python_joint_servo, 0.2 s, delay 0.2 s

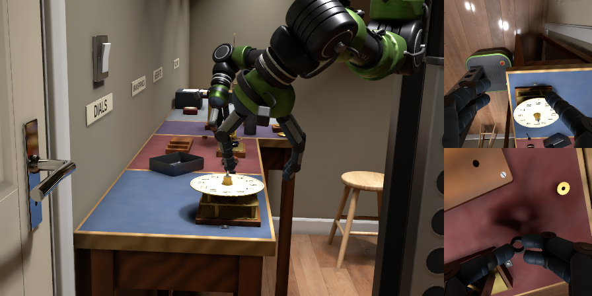R joints 38 -6 91 38 -97 73, 372 -362 30, 0 0 -100, -34 -94 0, 9, tips 0 -13 129, 12 12 130, -12 13 131. L joints 54 -11 113 43 -92 125, 328 403 143, -1 -24 -97, 98 -19 3, 74, tips 0 46 146, 12 -45 147, -12 -46 146. Torso joints 816. Base. Camera 417 1187 349, -4 -97 -23, -100 3 3
right.servo_j([0.665, -0.103, 1.586, 0.668, -1.699, 1.269])
right.gripper.move(0.009)
right.move_thumb(0.000, -0.013, 0.129)
right.move_index(0.012, 0.012, 0.130)
right.move_middle(-0.012, 0.013, 0.131)
left.servo_j([0.948, -0.190, 1.971, 0.755, -1.614, 2.184])
left.gripper.move(0.074)
left.move_thumb(0.000, 0.046, 0.146)
left.move_index(0.012, -0.045, 0.147)
left.move_middle(-0.012, -0.046, 0.146)
torso.move(0.816)
base.move(0.000, 0.000, 0.000)

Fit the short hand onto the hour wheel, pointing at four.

right.servo_j([0.383, -0.258, 1.946, 0.703, -1.676, 1.621])
right.gripper.move(0.000)
right.move_thumb(0.000, -0.009, 0.127)
right.move_index(0.012, 0.010, 0.129)
right.move_middle(-0.012, 0.010, 0.129)
left.move_index(0.012, -0.044, 0.147)
left.move_middle(-0.012, -0.045, 0.146)
